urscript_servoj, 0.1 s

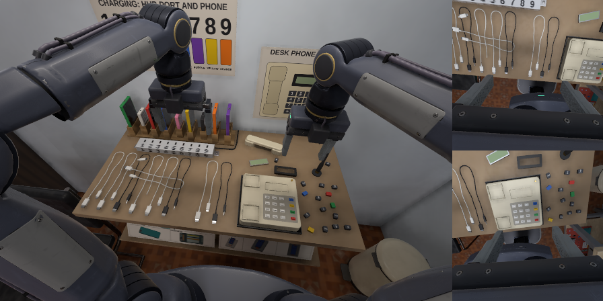R joints -19 12 8 90 -19 88 32, 397 -142 1134, -1 0 -100, -4 -100 0, 79. L joints -27 13 -3 81 -18 93 24, 417 157 1167, 0 0 -100, 0 -100 0, 110. Torso joints 500. Base. Camera 50 9 1511, 66 8 -75, 12 -99 0
servoj([-0.3345, 0.2010, 0.1320, 1.5751, -0.3341, 1.5358, 0.5504]) # right
rq_move(73) # right
servoj([-0.4657, 0.2355, -0.0590, 1.4151, -0.3069, 1.6319, 0.4103]) # left
rq_move(0) # left
set_torso([0.500])
set_base([0.000, 0.000, 0.0000])

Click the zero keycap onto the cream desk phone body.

servoj([-0.2479, 0.2601, 0.0762, 1.4681, -0.3483, 1.5322, 0.4560]) # right
rq_move(104) # right
set_base([0.000, 0.000, 0.0004])
